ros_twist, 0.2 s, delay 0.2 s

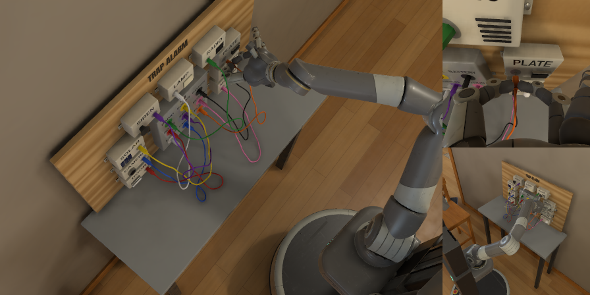R 758 -30 257, 81 9 -57, 11 -99 0, 5, tips 0 -16 158, 30 125 156, 0 13 161, -30 125 156. Base. Camera 234 574 1490, 26 -28 -92, -70 -71 3

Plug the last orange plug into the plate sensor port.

twist: {linear: {x: 0.007, y: 0.002, z: 0.000}, angular: {x: 0.00, y: 0.00, z: 0.00}}
gripper: {position: 0.000}
thumb: {thumb_x: 0.000, thumb_y: 0.000, thumb_z: 0.000}
index: {index_x: 0.000, index_y: 0.000, index_z: 0.000}
middle: {middle_x: 0.000, middle_y: 0.000, middle_z: 0.000}
ring: {ring_x: 0.000, ring_y: 0.000, ring_z: 0.000}
cmd_vel: {linear: {x: 0.000, y: 0.000}, angular: {z: 0.00}}
